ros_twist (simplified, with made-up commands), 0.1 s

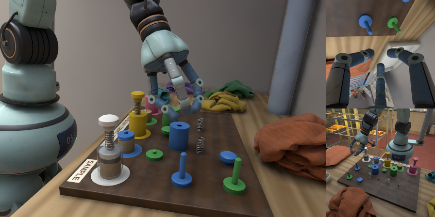R 419 -307 173, 37 -40 -84, 78 -36 52, 30, tips 0 -23 146, 20 11 146, -20 12 147. Base. Camera 368 -687 297, 3 95 -31, 100 -2 4

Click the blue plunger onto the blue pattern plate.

twist: {linear: {x: 0.005, y: -0.004, z: -0.057}, angular: {x: 0.00, y: 0.83, z: 0.72}}
gripper: {position: 0.026}
thumb: {thumb_x: 0.000, thumb_y: 0.012, thumb_z: -0.005}
index: {index_x: -0.020, index_y: -0.013, index_z: -0.010}
middle: {middle_x: 0.025, middle_y: -0.008, middle_z: -0.010}
cmd_vel: {linear: {x: 0.000, y: 0.000}, angular: {z: 0.00}}
